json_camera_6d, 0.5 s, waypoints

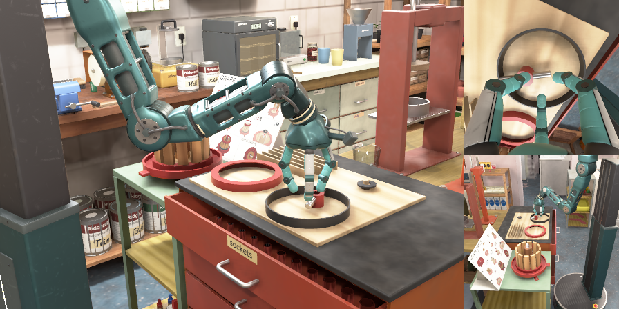R 159 69 1100, 4 95 31, -90 17 -40, 45, tips 0 -32 155, 27 15 155, -26 15 155. Base. Camera 481, -4 -95 -32
{"arm": {"position": [0.159, 0.069, 1.100], "rotation": [0.433, 0.268, -0.861, -0.901, 0.168, -0.401], "gripper": 0.045, "thumb": [0.000, -0.032, 0.155], "index": [0.027, 0.015, 0.155], "middle": [-0.026, 0.015, 0.155]}, "base": [0.000, 0.000, 0.000]}

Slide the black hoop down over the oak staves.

{"arm": {"position": [0.159, 0.069, 1.100], "rotation": [0.435, 0.267, -0.860, -0.900, 0.170, -0.402], "gripper": 0.148, "thumb": [0.000, -0.108, 0.136], "index": [0.095, 0.054, 0.138], "middle": [-0.095, 0.054, 0.138]}, "base": [0.000, 0.000, 0.000]}
